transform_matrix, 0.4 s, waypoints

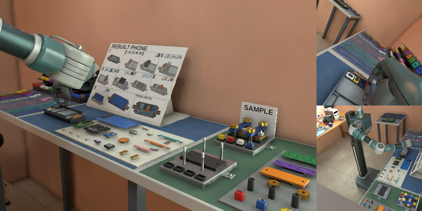R 551 199 32, -4 26 -97, -5 96 26, 2, tips 18 34 106, 18 57 108, 6 44 64, -10 42 58, -22 41 53. Base. Camera -48 -876 332, 72 65 -25, 68 -74 1
matrix: -0.998 -0.047 -0.037 0.551 -0.055 0.964 0.259 0.199 0.023 0.260 -0.965 0.032; gripper: 0.002; thumb: 0.018 0.034 0.106; index: 0.018 0.057 0.108; middle: 0.006 0.044 0.064; ring: -0.010 0.042 0.058; little: -0.022 0.041 0.053
base: 0.000 0.000 0.000

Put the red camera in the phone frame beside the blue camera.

matrix: -0.998 -0.047 -0.038 0.552 -0.055 0.964 0.258 0.199 0.024 0.260 -0.965 0.024; gripper: 0.000; thumb: 0.018 0.037 0.104; index: 0.019 0.053 0.106; ring: -0.011 0.042 0.058; little: -0.021 0.041 0.053
